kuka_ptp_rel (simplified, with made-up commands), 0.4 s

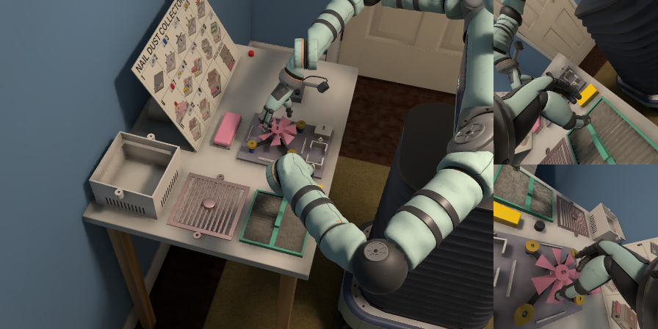R joints 76 39 -73 96 76 -64 46, 513 -6 89, -4 -7 -100, 65 76 -8, 56, tips 12 -1 105, 16 83 106, 4 52 97. L joints 54 76 -60 114 126 -63 -42, 400 207 97, 0 0 -100, 10 99 0, 33, tips 13 -16 104, 20 -62 105, 6 -62 105. Torso joints 221. Base. Camera 324 983 1166, 16 -60 -78, -96 -27 1

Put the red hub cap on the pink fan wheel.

R: GRIP(80.6)
R: SET_thumb({thumb_x 0.0, thumb_y -1.1, thumb_z -0.4})
R: SET_index({index_x 1.4, index_y 0.2, index_z 0.7})
R: SET_middle({middle_x 0.4, middle_y 7.6, middle_z -0.3})
